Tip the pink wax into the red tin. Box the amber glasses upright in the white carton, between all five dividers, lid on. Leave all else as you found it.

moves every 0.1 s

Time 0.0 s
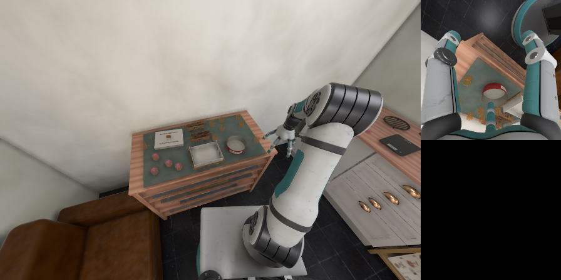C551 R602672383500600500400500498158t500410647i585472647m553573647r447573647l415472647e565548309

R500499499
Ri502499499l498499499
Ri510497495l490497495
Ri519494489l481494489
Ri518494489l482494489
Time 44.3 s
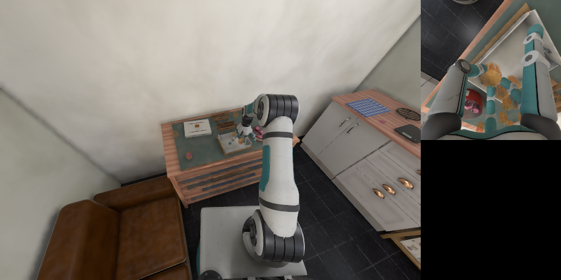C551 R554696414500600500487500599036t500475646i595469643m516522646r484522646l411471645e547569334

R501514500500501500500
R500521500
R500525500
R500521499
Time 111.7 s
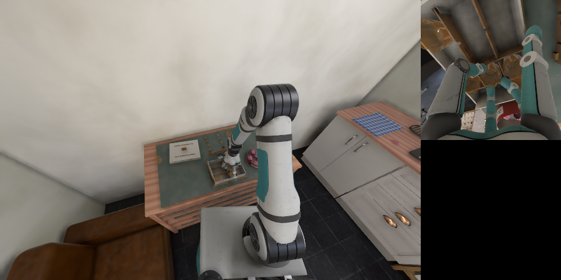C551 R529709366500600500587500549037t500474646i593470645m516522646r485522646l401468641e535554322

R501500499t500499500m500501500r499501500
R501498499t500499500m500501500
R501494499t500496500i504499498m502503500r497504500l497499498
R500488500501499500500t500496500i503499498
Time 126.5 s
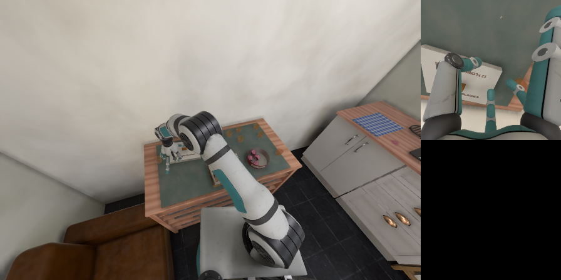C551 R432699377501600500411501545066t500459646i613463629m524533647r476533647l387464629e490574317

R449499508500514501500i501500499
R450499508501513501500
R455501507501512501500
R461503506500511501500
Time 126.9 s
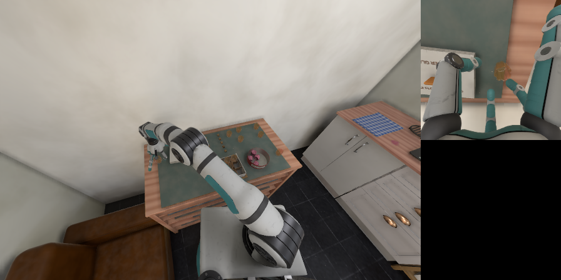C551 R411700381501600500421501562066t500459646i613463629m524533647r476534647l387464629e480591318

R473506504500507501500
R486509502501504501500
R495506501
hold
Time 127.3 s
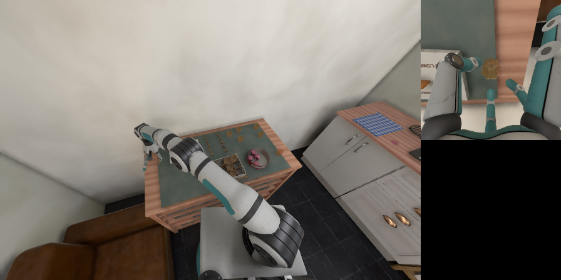C551 R405703382500600500425500566066t500459646i613463629m524533647r476534647l387464629e477604319

R501498499
hold
Rt500501500m500499500r501499500
R502503499t500504500m498496500r503496500
R502508498t500508500m496493500r505493500
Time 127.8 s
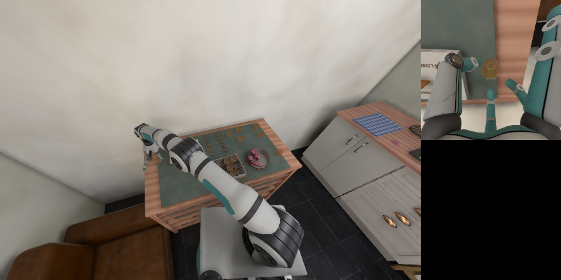C551 R405703382500600500425500566065t500460646i613463629m524533647r476533647l387464629e477604319

R502510498t500510500m494491500r506491500
R501509499t500511500m493491500r507491500
R501506499t500511500m493490500r507490500
R501504499t500503499i499500501m498498499r502497499
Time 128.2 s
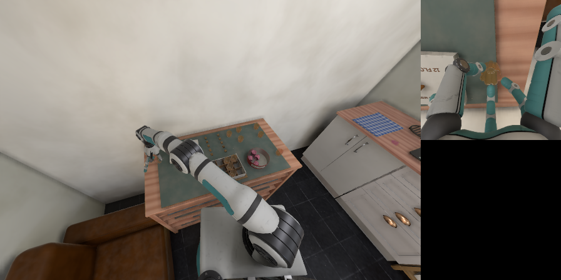C551 R405708382500600500425500566042t500471647i613463629m518524647r483524647l387464629e476607319

Rt500507497i496501504m496495497r504494497l504501504
R502502498t500513493i494502505m493491494r506491494l506502505
Rt500515492i493502506m492490494r508490494l506502505
R502501499t500515493i494502505m492489495r508489495l506502505
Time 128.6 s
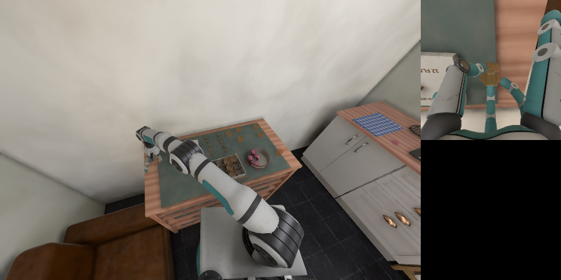C551 R405709382500600500425500566036t500474646i609465633m516522646r485521646l392465633e476608319

Ri494502505l506502505
R502499499i494502505l506502505
R501494498i494502504r507490494l506502504
R501488498l505502503
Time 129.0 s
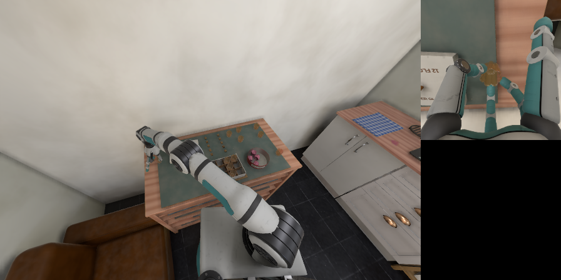C551 R405709382500600500425500566036t500474646i602467638m516521646r485521646l398467638e476607319

R502474499
R504461499i496501502l505502503
R514463496500504500500i495502503m493489494l506502503
R528474492500509500500
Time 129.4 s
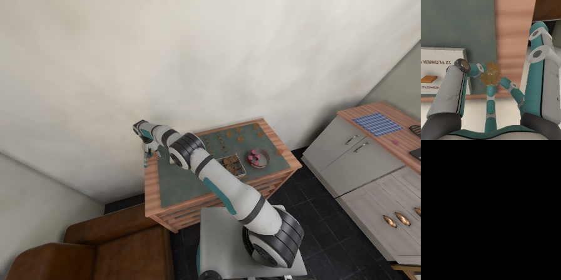C551 R407696382500600500427500568036t500474646i596469642m516521646r485521646l405469642e479595318

R539483490500511500500i495502503l504501502
R547490489500513500500l504501502
R551497488499515500500
R553499487499516500500
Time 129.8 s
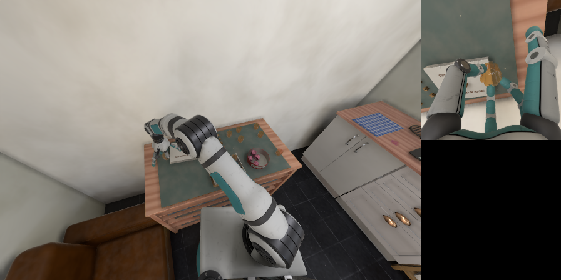C551 R423691378499600501439499579036t500474646i592470644m516521646r485521646l409471644e488574315

R553499487500516500500
R553498487500516499500
R553499487500516499500
R552499488500516500500
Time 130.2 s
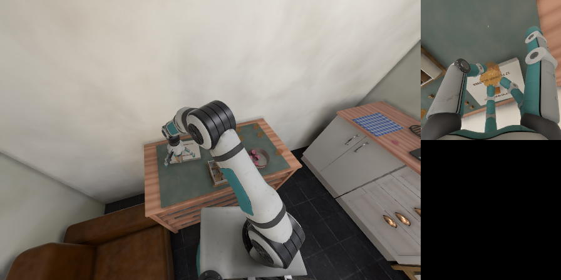C551 R449691372499600501464499593036t500474646i592471644m516521646r485521646l410471645e499561313

R552499488499515500500
R553499487499515499500
R553499487500516499500
R552498487500516500500
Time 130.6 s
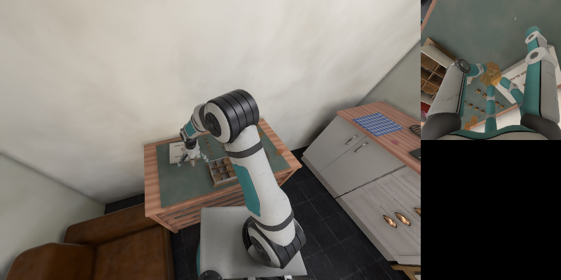C551 R472691366499600500487500599036t500474646i592471645m516521646r485521646l410471645e510552310

R552498488500516500500
R552499488500515499500
R550500488500515499500
R546503489500514499500
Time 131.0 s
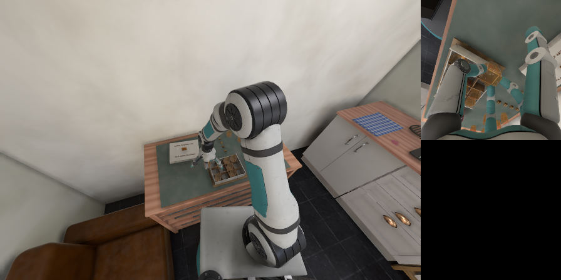C551 R492691362499600501508499600036t500474646i592471645m516521646r485521646l410471645e520546307

R536506491500510500500
R521509494500506500500
R510509497500503499500
hold
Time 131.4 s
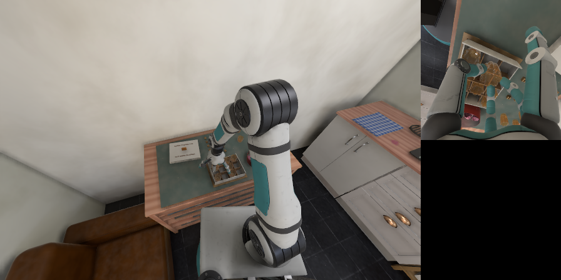C551 R505695359500600500522500598036t500474646i592471645m516521646r485521646l410471645e524546309

hold
hold
R501499499
R501502500
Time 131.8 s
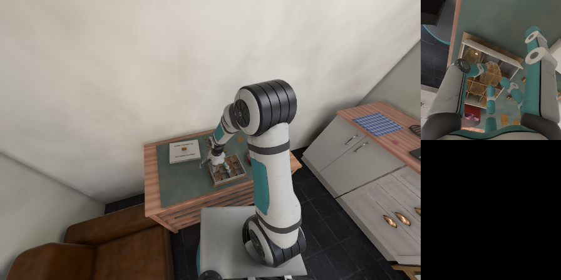C551 R505696359500600501522499598036t500474646i592471645m516521646r485521646l410471645e524546309

R500509500
R500517500
R501524499499500501500
R501524499
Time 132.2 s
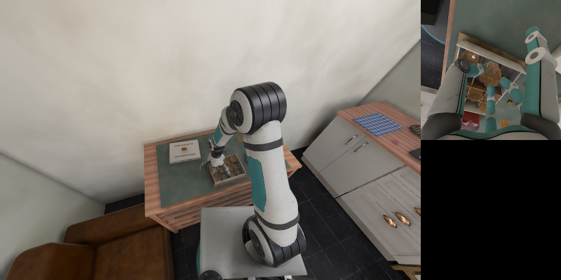C551 R505703359500600500522500598036t500474646i592471645m516521646r485521646l410471645e522550314

R501518499
R501511499
hold
Rr507491496
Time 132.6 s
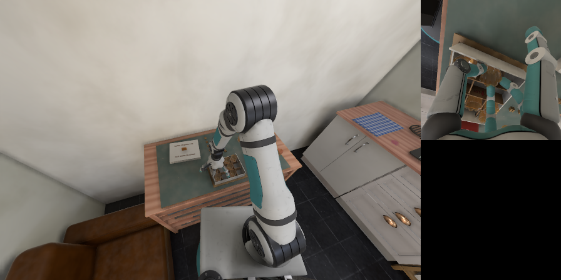C551 R505708359499600500522500598036t500474646i592471645m516521646r485521645l410471645e521554318

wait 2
Rt500509496m496494497r504495497
R501502499t500501500m500499500r500499500
Rt500499500m500501500r500501500
R501501498m500501500r500501500
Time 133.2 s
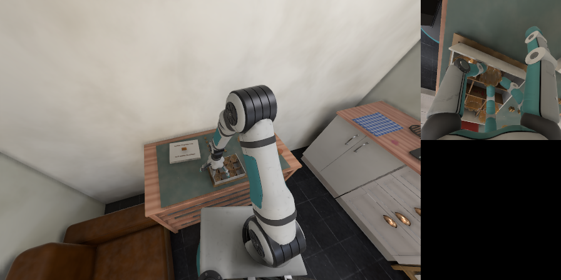C551 R505708359499600500522500598037t500473646i592471645m516522646r484521646l410471645e521554318

R501500498t500499500m500501500r499501500
R501499499t500499500m501501500r499502500
R502494499t500495500m503503500r497504501
R501487500t500490500i510497494m505507500r494509501l489496494
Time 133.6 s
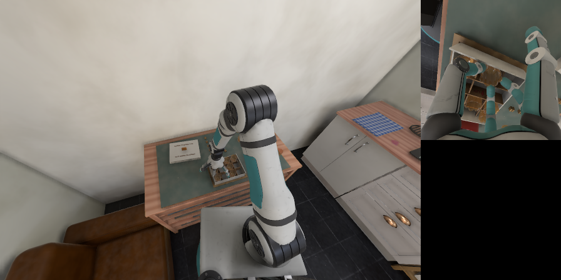C551 R505708359499600500522501598042t500471646i592471645m517523646r483523646l410471645e521553317

R498480510t500488500i513496492m507509500r493510500l487496492
R495477522i513496492r494508500l484495489
R493483535500501500500i511496492l488496491
R491491545i507497494m501503501l490497493
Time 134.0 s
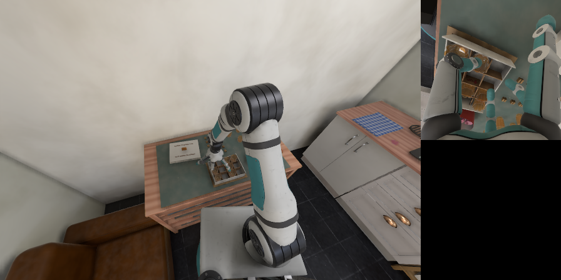C551 R502700369499600500522500597064t500459646i606466636m524532646r476532646l395466635e522552316

R489497548l494498495
R488499548i504499497l496499496
R489499548501501500500
R490499547i504499496
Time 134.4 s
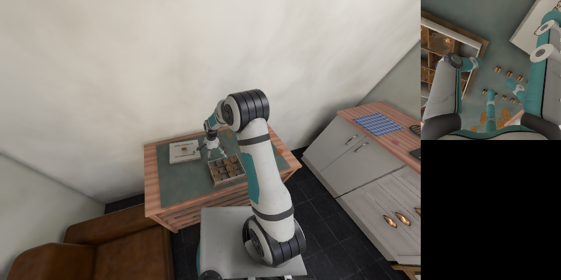C551 R498699388500600499523501597066t500459646i609465633m524534647r476533646l389464631e520561325

R490499543i503499497
R491499538
R494499527
R497499516l500500501
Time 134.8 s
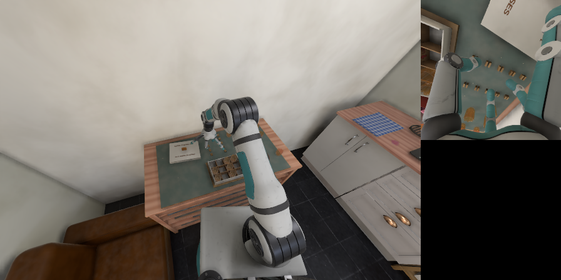C551 R493699406500600500524500597066t500459646i612464630m524534647r476533646l388464629e518571332

R500498506
R501498501l500499500
hold
hold
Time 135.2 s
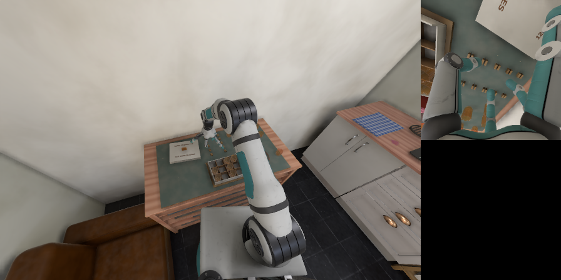C551 R493699409500600500524500597066t500459646i612464630m524534647r476533646l388463630e518573333

Rl497499497 B501497500
Rl497500497 B503489500
Rl496499496 B506477500
B510465500
